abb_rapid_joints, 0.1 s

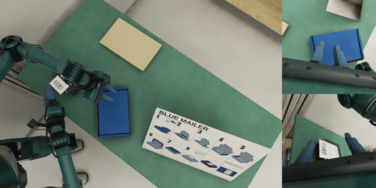R joints 52 -5 -92 94 -112 18 -75, 220 312 155, -22 94 -25, 46 33 82, 80. L joints 30 58 -28 118 -118 75 11, 480 257 159, 47 -28 -84, -49 -87 1, 26. Torso joints 437. Base. Camera 559 43 1058, 4 21 -98, 98 -20 0
T_ROB_R: MoveAbsJ [52.2,-4.7,-92.4,93.5,-111.6,18.5,-74.8], vmax, fine, tool0;
T_ROB_R: g_MoveTo 79.9;
T_ROB_L: MoveAbsJ [30.0,58.3,-28.2,118.0,-117.5,74.8,10.8], vmax, fine, tool0;
T_ROB_L: g_MoveTo 26.0;
Set_torso [437.2];
Set_base [0.0,0.0,0.0];

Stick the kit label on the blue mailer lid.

T_ROB_R: MoveAbsJ [57.0,-5.1,-96.7,93.6,-113.1,13.7,-68.9], vmax, fine, tool0;
T_ROB_L: MoveAbsJ [30.1,58.3,-28.2,118.1,-117.4,74.9,10.9], vmax, fine, tool0;
Set_torso [436.3];
Set_base [0.1,-0.1,0.0];
